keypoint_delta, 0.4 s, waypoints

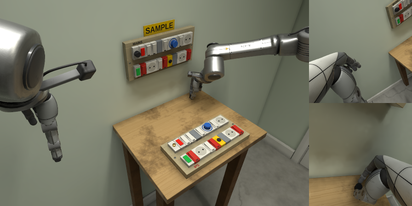R 170 586 845, -21 98 0, 2 0 100, 8, tips 16 33 134, 16 68 135, 7 47 80, -11 44 72. L -209 290 295, 0 100 0, 56 0 -83, 104, tips 9 10 133, 25 -112 135, 6 -113 135, -11 -113 131. Base. Camera 605, -1 60 80, 100 2 0

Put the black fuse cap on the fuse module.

R499489499501501509501501493t500506499i501493498m500500498r500500498 L500500500500500501500501501 B500500500
